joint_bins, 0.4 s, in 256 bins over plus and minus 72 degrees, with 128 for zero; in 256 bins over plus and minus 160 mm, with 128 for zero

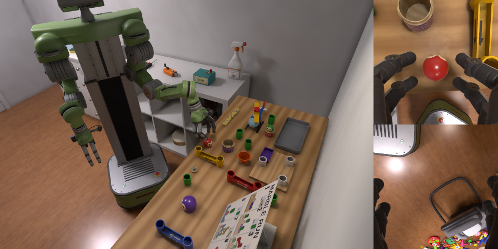R joints -5 -59 93 84 109 162 105, 351 -167 64, 1 2 -100, 99 14 1, 126, tips 18 -74 147, 18 74 147, -18 74 147, -18 -74 147. L joints 25 -35 89 63 36 -115 134, 484 396 79, 34 21 -92, 52 -85 0, 49, tips 19 32 147, 18 -33 147, -18 -33 147, -18 32 147. Torso joints 582. Base. Camera 1264 63 858, -74 22 -64, 35 94 -8

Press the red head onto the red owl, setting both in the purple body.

128 128 128 128 128 128 128 255 128 128 128 128 128 128 128 128 128 128 128 128 128 128 119 129 122 140 122 100 128 128 128 128 128 128 128 128 128 128 128 128 128 128 128 128
